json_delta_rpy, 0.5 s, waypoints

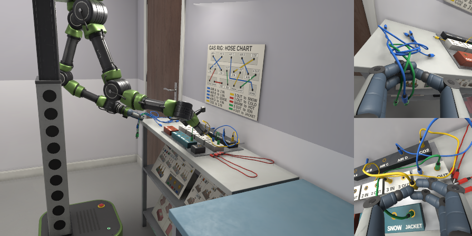R 575 -482 935, 71 10 -70, -9 -97 -23, 0, tips 0 -7 129, 12 13 133, -12 1 128. L 426 38 890, 90 -17 -40, -10 -98 19, 0, tips 0 4 129, 12 -2 131, -12 -3 130. Base. Camera -108 -1627 1334, 41 88 -24, 91 -41 3

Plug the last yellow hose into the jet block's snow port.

{"right": {"position": {"x": 4.2, "y": 33.7, "z": 2.3}, "rotation": {"roll": -1.4, "pitch": -0.7, "yaw": 1.5}, "thumb": {"thumb_x": 0.0, "thumb_y": 8.4, "thumb_z": -5.4}, "index": {"index_x": 0.0, "index_y": -12.6, "index_z": -6.7}, "middle": {"middle_x": 0.0, "middle_y": -2.1, "middle_z": -1.3}}, "left": {"position": {"x": 0.2, "y": -0.1, "z": 0.0}, "thumb": {"thumb_x": 0.0, "thumb_y": -6.3, "thumb_z": -4.1}, "index": {"index_x": 0.0, "index_y": 5.6, "index_z": -3.4}, "middle": {"middle_x": 0.0, "middle_y": 5.4, "middle_z": -2.6}}, "base": {"forward": -0.1, "left": 0.0, "turn_left": 0.0}}
